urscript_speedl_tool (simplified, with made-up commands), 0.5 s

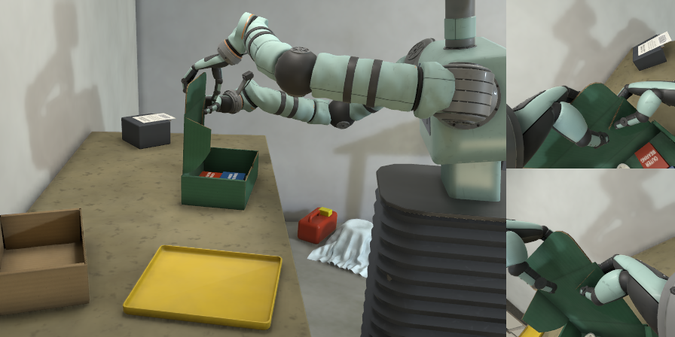R -115 354 1406, -13 14 -98, -99 -1 13, 3, tips 14 34 103, 18 49 104, 4 50 104. L -115 306 1388, -14 99 2, 98 14 -14, 48, tips 12 -9 104, 17 -70 105, 3 -70 105. Base. Camera 537, 1 34 94, 100 -4 0

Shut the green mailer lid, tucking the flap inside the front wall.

right: speedl(in_tool([-0.008, -0.052, 0.002, 0.00, -0.04, -0.34]), a=5)
right: rq_move(255)
right: set_thumb([0.000, 0.000, 0.000])
right: set_index([0.000, 0.000, 0.000])
right: set_middle([0.000, 0.000, 0.000])
left: speedl(in_tool([0.000, 0.001, -0.005, 0.00, 0.00, 0.00]), a=5)
left: rq_move(103)
left: set_thumb([0.000, 0.000, 0.000])
left: set_index([0.000, 0.000, 0.000])
left: set_middle([0.000, 0.000, 0.000])
set_base([0.000, 0.000, 0.000])
